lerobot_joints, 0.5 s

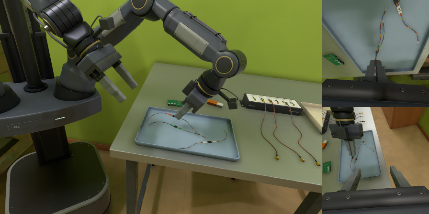R joints -87 52 -55 93 57 27 140, 449 220 163, 50 51 -70, 71 -71 0, 70. L joints 20 43 -5 59 -8 99 16, 469 391 55, -40 -28 -87, 57 -82 0, 4. Torso joints 378. Camera 899 42 416, -72 46 -53, 50 86 8
{"right_j1.pos": -86.7, "right_j2.pos": 52.1, "right_j3.pos": -54.9, "right_j4.pos": 93.3, "right_j5.pos": 57.1, "right_j6.pos": 27.5, "right_j7.pos": 139.5, "right_grip.pos": 64, "left_j1.pos": 19.5, "left_j2.pos": 43.1, "left_j3.pos": -4.8, "left_j4.pos": 59.1, "left_j5.pos": -8.2, "left_j6.pos": 98.7, "left_j7.pos": 15.7, "left_grip.pos": 4, "t1.pos": 378.3}

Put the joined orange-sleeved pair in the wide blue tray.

{"right_j1.pos": -87.2, "right_j2.pos": 52.3, "right_j3.pos": -56.1, "right_j4.pos": 92.9, "right_j5.pos": 55.8, "right_j6.pos": 29.1, "right_j7.pos": 140.8, "right_grip.pos": 64, "left_j1.pos": 22.9, "left_j2.pos": 45.0, "left_j3.pos": -4.1, "left_j4.pos": 60.7, "left_j5.pos": -11.1, "left_j6.pos": 95.1, "left_j7.pos": 10.5, "left_grip.pos": 0, "t1.pos": 378.3}
